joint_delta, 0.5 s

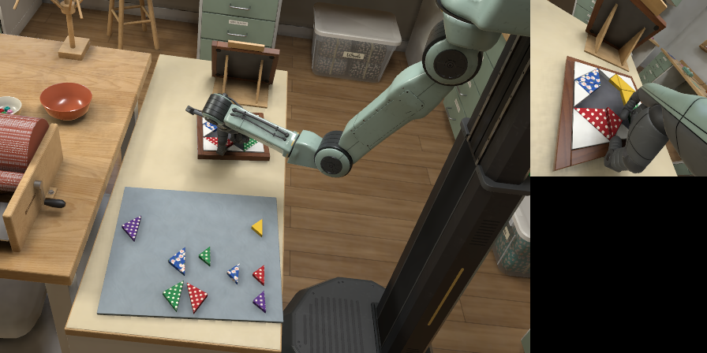R joints 18 20 79 -38 -104 93, 531 -282 25, 0 0 -100, -48 -88 0, 21, tips 22 28 129, 23 84 131, 8 53 80, -13 50 71. Torso joints 671. Base. Camera 514 1056 1169, -6 -73 -68, -99 -4 13

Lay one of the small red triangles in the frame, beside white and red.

R497499501500498503485t500502499i500497499m500500500r500500500 B500500500
